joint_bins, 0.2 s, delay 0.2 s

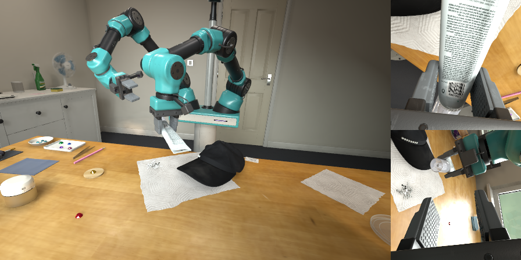R joints 10 37 94 75 56 154, 662 -180 997, 41 88 -25, 34 11 93, 46. L joints -20 65 57 -14 67 74, 768 0 903, -6 -9 -99, 73 -69 1, 42. Camera 1306 229 1089, -93 -22 -31, -24 97 4

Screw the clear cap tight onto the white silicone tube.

128 128 128 128 128 128 124 129 133 124 123 126 104 100
